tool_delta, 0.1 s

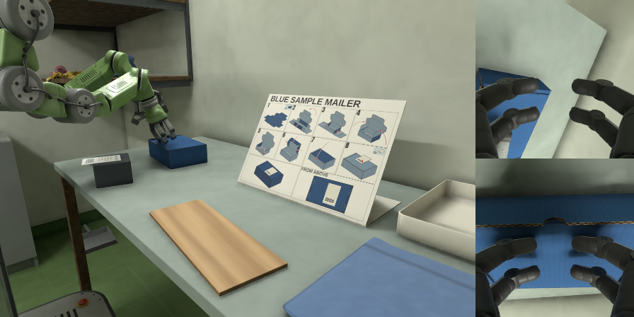R -284 261 1213, 28 94 18, -54 0 84, 35, tips 18 -25 131, 18 25 131, -18 25 131, -18 -25 131. L -360 164 1362, 39 82 43, 41 -57 71, 33, tips 18 25 130, 18 -25 131, -18 -25 130, -18 25 131. Base. Camera 1141, -1 27 96, 100 2 0

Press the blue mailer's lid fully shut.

R489490468500499500511t501495500i500505500m500504500r500496500 L502491481489490525501i500500499m500500500r500500499 B500500500
